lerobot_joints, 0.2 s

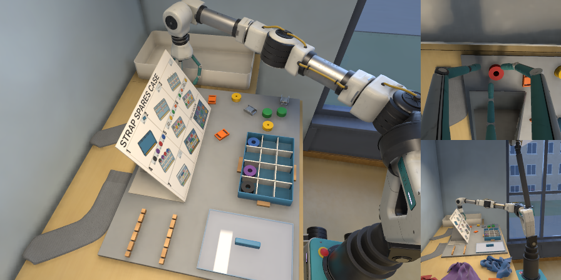R joints 105 38 -80 20 -101 97 11, 749 -500 59, -1 0 -100, -87 50 0, 55, tips 0 -34 199, 29 17 199, -29 17 200. Torso joints 202. Base. Camera 464 353 816, 14 -60 -79, -98 -18 -3
{"j1.pos": 105.4, "j2.pos": 38.1, "j3.pos": -79.9, "j4.pos": 19.9, "j5.pos": -101.1, "j6.pos": 97.2, "j7.pos": 11.2, "grip.pos": 31, "thumb_x.pos": 0.0, "thumb_y.pos": -34.0, "thumb_z.pos": 199.3, "index_x.pos": 29.1, "index_y.pos": 17.0, "index_z.pos": 199.4, "middle_x.pos": -29.1, "middle_y.pos": 16.9, "middle_z.pos": 199.6, "t1.pos": 202.5, "forward.pos": 0.0, "left.pos": 0.0, "turn_left.pos": 0.0}

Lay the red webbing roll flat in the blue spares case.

{"j1.pos": 103.5, "j2.pos": 39.6, "j3.pos": -79.6, "j4.pos": 22.9, "j5.pos": -100.6, "j6.pos": 95.7, "j7.pos": 12.8, "grip.pos": 31, "thumb_x.pos": 0.0, "thumb_y.pos": -33.1, "thumb_z.pos": 199.3, "index_x.pos": 28.0, "index_y.pos": 16.5, "index_z.pos": 199.4, "middle_x.pos": -27.9, "middle_y.pos": 15.9, "middle_z.pos": 199.6, "t1.pos": 202.4, "forward.pos": 0.0, "left.pos": -0.1, "turn_left.pos": 0.0}
